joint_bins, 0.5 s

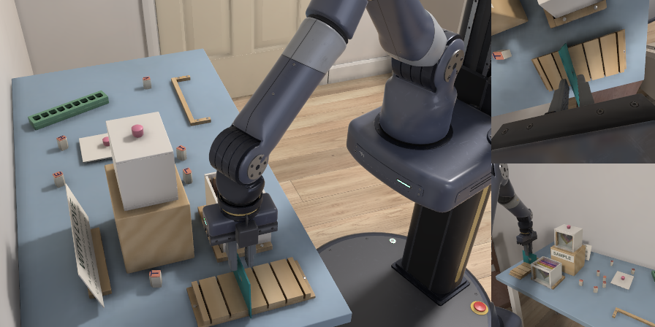R joints -8 50 76 0 54 -63, 571 76 96, 0 0 -100, -95 32 0, 18. Torso joints 507. Camera 974 644 862, -46 -63 -62, -80 59 -1

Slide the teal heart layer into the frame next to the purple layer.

128 128 129 128 128 128 0 128
